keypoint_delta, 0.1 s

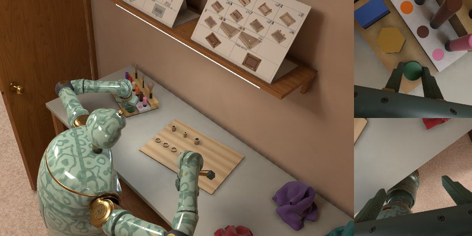R 100 1215 906, 0 100 0, 33 0 -94, 110. L -188 1382 1625, 12 94 32, 94 0 -33, 35. Base. Camera 1413, 3 66 75, 100 -5 0

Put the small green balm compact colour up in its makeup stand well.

R500500500 L500500500514501494485501504 B500500500
